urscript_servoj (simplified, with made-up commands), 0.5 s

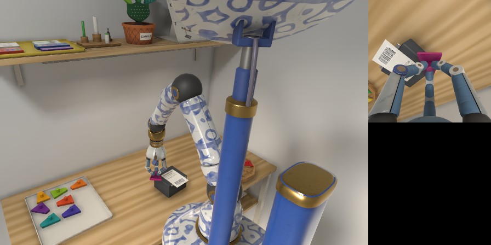R joints -9 27 -15 115 12 39 -34, 472 -19 119, 0 1 -100, 93 37 0, 8, tips 0 -13 146, 10 6 146, -10 6 146. Torso joints 515. Base. Camera -323 517 856, 68 -59 -44, -64 -77 5
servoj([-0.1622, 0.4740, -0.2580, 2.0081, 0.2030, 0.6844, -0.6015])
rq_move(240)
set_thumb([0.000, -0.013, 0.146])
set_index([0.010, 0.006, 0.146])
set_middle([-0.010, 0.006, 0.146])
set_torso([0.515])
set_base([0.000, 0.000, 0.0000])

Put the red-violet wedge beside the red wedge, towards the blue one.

servoj([0.2614, 0.4387, -0.1997, 2.0522, 0.1418, 0.6712, -1.2802])
rq_move(255)
set_thumb([0.000, -0.001, 0.139])
set_index([-0.005, -0.003, 0.136])
set_middle([0.004, -0.003, 0.137])
